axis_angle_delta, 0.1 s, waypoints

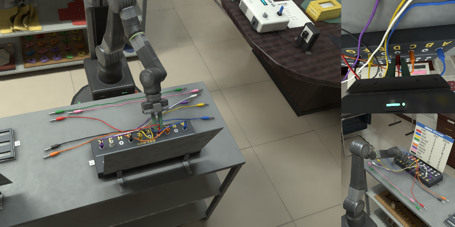R 656 87 88, 70 0 -71, 0 100 0, 14. Base. Camera 1375 -250 1232, -54 29 -79, 33 94 12

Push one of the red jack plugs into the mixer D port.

position: -0.1 0.0 -1.8; rotation: -0.23 0.93 -0.28 0.2; gripper: 0.0
base: 0.0 -0.1 0.0
